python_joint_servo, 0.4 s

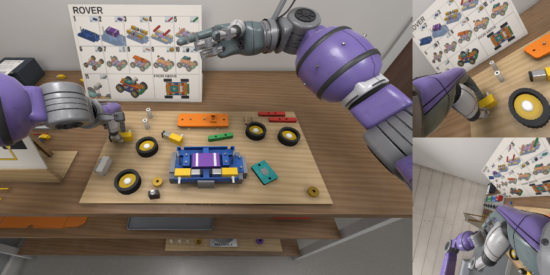R joints 96 25 -51 63 141 -77 38, 542 13 1103, -72 67 20, 58 73 -35, 52, tips 15 1 124, 15 92 125, 7 44 75, -10 41 66. L joints 127 59 -120 113 43 -54 82, 542 247 837, 0 1 -100, -99 -11 0, 11, tips 15 -29 125, 15 -66 126, 6 -43 74, -10 -40 66. Torso joints 380. Base. Head 0 50. Camera 179 0 1254, 64 0 -77, 0 -100 0
right.servo_j([1.677, 0.432, -0.897, 1.101, 2.458, -1.340, 0.659])
right.gripper.move(0.052)
right.move_thumb(0.015, 0.001, 0.124)
right.move_index(0.015, 0.092, 0.125)
right.move_middle(0.007, 0.044, 0.075)
right.move_ring(-0.010, 0.041, 0.066)
left.servo_j([2.223, 1.022, -2.098, 1.969, 0.756, -0.951, 1.426])
left.gripper.move(0.011)
left.move_thumb(0.015, -0.029, 0.125)
left.move_index(0.015, -0.066, 0.126)
left.move_middle(0.006, -0.043, 0.074)
left.move_ring(-0.010, -0.040, 0.066)
torso.move(0.380)
base.move(0.000, 0.000, 0.000)
head.move(0.001, 0.874)

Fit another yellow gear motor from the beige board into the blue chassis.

right.gripper.move(0.051)
right.move_middle(0.007, 0.044, 0.074)
right.move_ring(-0.010, 0.041, 0.065)
left.servo_j([2.215, 1.021, -2.097, 1.966, 0.747, -0.948, 1.432])
left.gripper.move(0.000)
left.move_thumb(0.015, -0.032, 0.124)
left.move_index(0.016, -0.059, 0.126)
